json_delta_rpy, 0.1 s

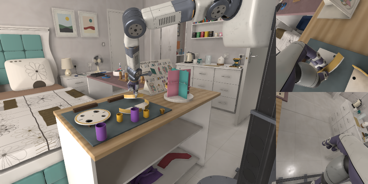R 370 -390 542, 0 0 -100, 100 0 0, 96, tips 15 -12 123, 21 106 124, 4 106 125, -13 107 122, -28 104 102. L 451 500 61, 0 0 -100, -100 7 0, 0, tips 15 -39 124, 23 -52 126, 7 -52 126, -10 -42 56, -22 -42 51. Base. Camera -580 678 403, 94 -18 -29, -19 -98 -3

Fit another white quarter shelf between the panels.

{"left": {"position": {"x": 0.2, "y": -1.3, "z": 11.1}, "rotation": {"roll": 0.0, "pitch": -0.2, "yaw": 1.0}, "index": {"index_x": 0.9, "index_y": -0.6, "index_z": 0.4}, "middle": {"middle_x": 0.1, "middle_y": 1.3, "middle_z": -0.6}, "ring": {"ring_x": 0.5, "ring_y": -1.5, "ring_z": -0.6}}}
